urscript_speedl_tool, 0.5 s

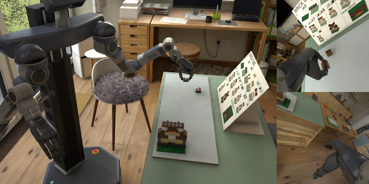R -333 707 763, 0 100 0, 76 0 -64, 96, tips 15 -12 123, 21 106 124, 4 106 125, -13 107 122, -28 104 102. L 283 755 1416, 0 100 1, -100 0 5, 14, tips 15 -26 124, 16 -67 125, 7 -43 65, -10 -41 57, -21 -41 52. Base. Camera 1601, 0 51 86, 100 0 0

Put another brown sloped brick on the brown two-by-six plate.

speedl(in_tool([0.000, 0.000, 0.000, 0.00, 0.00, 0.00]), a=5) # right
rq_move(0) # right
set_thumb([0.000, 0.000, 0.000]) # right
set_index([0.000, 0.000, 0.000]) # right
set_middle([0.000, 0.000, 0.000]) # right
set_ring([0.000, 0.000, 0.000]) # right
set_little([0.000, 0.000, 0.000]) # right
speedl(in_tool([0.266, 0.069, -0.050, 0.00, 0.00, 0.92]), a=5) # left
rq_move(254) # left
set_thumb([0.000, 0.000, 0.000]) # left
set_index([0.000, 0.000, 0.000]) # left
set_middle([0.000, -0.002, -0.003]) # left
set_ring([-0.002, -0.002, -0.001]) # left
set_little([0.000, 0.000, 0.000]) # left
set_base([0.000, 0.000, 0.000])
